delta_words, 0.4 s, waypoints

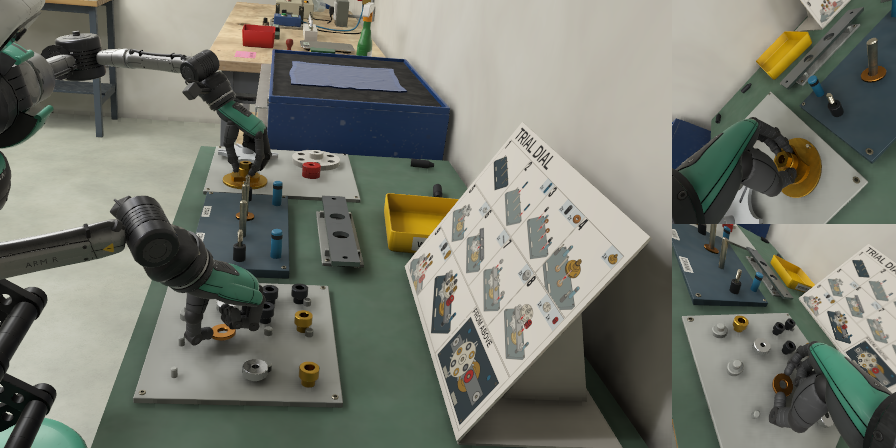R -103 496 749, 0 100 10, 77 -6 64, 16, tips 18 24 107, 18 67 108, 6 43 70, -10 41 62, -21 40 56. L -149 473 1343, 0 100 0, -99 0 15, 19, tips 15 -29 124, 24 -63 125, 6 -63 125, -10 -41 57, -21 -40 52. Base. Camera 505, 3 40 92, 100 -9 0

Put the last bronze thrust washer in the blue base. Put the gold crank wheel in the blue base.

R left 1 up 6 away 1 tipaway 0 close 15t500511495i502487495m500501497r500500498l500500499 L right 0 close 15t502474491i498514496m500513495r500499499l500499499 B500500500
